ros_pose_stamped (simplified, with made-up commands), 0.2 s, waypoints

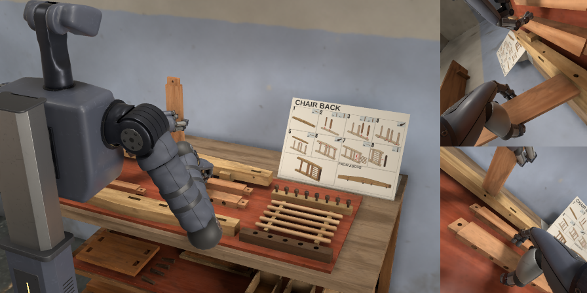R 474 -162 61, 10 0 -100, 100 0 10, 70, tips 15 4 125, 24 90 126, 6 89 125, -10 40 66, -22 39 60. L 626 0 209, 97 10 -21, -10 100 0, 56, tips 14 -10 124, 23 -80 126, 7 -81 126, -10 -43 56, -22 -42 51. Base. Camera -985 -917 1000, 82 38 -43, 41 -91 -1
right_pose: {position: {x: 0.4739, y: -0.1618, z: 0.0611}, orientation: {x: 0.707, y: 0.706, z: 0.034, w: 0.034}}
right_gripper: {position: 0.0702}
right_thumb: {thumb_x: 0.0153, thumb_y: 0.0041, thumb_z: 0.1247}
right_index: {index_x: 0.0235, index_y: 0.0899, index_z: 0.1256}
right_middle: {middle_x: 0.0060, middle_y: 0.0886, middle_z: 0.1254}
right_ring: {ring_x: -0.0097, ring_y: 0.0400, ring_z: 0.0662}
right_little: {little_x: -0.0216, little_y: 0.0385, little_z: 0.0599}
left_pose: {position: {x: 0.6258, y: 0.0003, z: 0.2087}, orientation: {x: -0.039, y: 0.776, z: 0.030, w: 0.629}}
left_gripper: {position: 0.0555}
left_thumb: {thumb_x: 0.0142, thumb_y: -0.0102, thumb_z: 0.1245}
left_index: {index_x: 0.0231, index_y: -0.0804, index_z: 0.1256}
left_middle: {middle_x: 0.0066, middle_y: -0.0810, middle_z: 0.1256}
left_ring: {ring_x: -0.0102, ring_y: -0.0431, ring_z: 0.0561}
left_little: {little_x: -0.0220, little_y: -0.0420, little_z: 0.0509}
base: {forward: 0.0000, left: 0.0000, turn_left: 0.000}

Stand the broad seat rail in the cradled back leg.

right_pose: {position: {x: 0.4825, y: -0.1511, z: 0.0561}, orientation: {x: 0.708, y: 0.704, z: 0.039, w: 0.036}}
right_gripper: {position: 0.0620}
right_thumb: {thumb_x: 0.0153, thumb_y: 0.0091, thumb_z: 0.1246}
right_index: {index_x: 0.0235, index_y: 0.0875, index_z: 0.1255}
right_middle: {middle_x: 0.0060, middle_y: 0.0859, middle_z: 0.1249}
right_ring: {ring_x: -0.0097, ring_y: 0.0400, ring_z: 0.0657}
right_little: {little_x: -0.0211, little_y: 0.0395, little_z: 0.0594}
left_pose: {position: {x: 0.6235, y: 0.0002, z: 0.2089}, orientation: {x: -0.038, y: 0.776, z: 0.031, w: 0.629}}
left_gripper: {position: 0.0672}
left_thumb: {thumb_x: 0.0147, thumb_y: -0.0022, thumb_z: 0.1245}
left_index: {index_x: 0.0231, index_y: -0.0884, index_z: 0.1256}
left_middle: {middle_x: 0.0066, middle_y: -0.0890, middle_z: 0.1256}
left_ring: {ring_x: -0.0102, ring_y: -0.0426, ring_z: 0.0581}
left_little: {little_x: -0.0220, little_y: -0.0415, little_z: 0.0529}
base: {forward: -0.0001, left: 0.0000, turn_left: 0.000}
